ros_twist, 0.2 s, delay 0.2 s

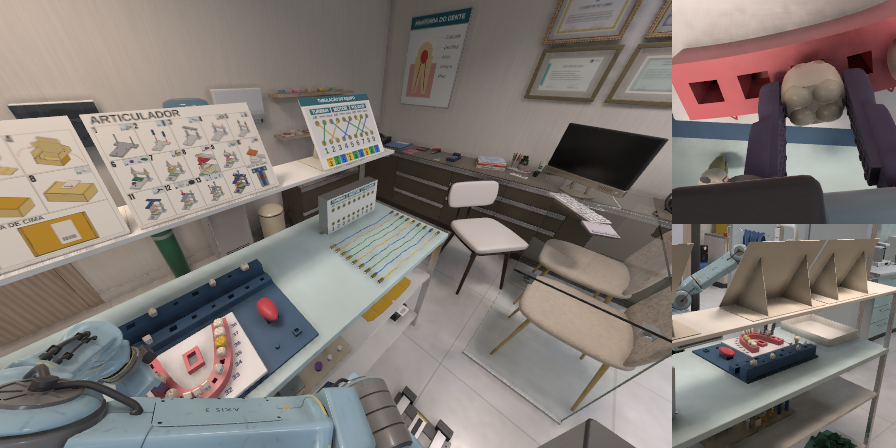R 494 285 76, 4 -18 -98, -97 -24 1, 31. Base. Camera 5 124 697, 61 -57 -56, -68 -73 0

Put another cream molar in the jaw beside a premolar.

twist: {linear: {x: 0.001, y: 0.000, z: -0.024}, angular: {x: 0.00, y: 0.00, z: 0.00}}
gripper: {position: 0.000}
cmd_vel: {linear: {x: 0.000, y: 0.000}, angular: {z: 0.00}}
